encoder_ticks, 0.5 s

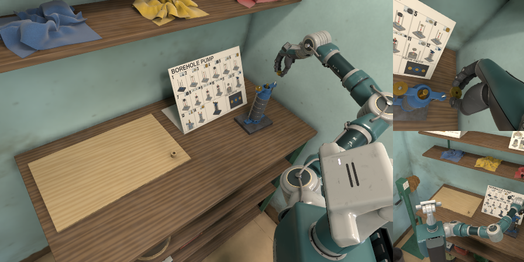R joints 61 138 -64 79 -79 62 -166, 86 -763 288, 0 -1 -100, 42 -91 1, 21, tips 14 29 125, 23 64 125, 6 66 125, -10 43 56, -22 42 51. Torso joints 702. Base. Camera 340 259 886, 4 -69 -72, -98 -18 12
2741,3622,1318,2951,1149,2754,161,21,14,29,125,23,64,125,6,66,125,-10,43,56,-22,42,51,702,0,0,2048

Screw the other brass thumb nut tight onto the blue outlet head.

2766,3618,1279,2970,1148,2732,178,6,16,40,121,22,57,124,6,60,123,-10,42,56,-22,42,50,702,0,0,2048
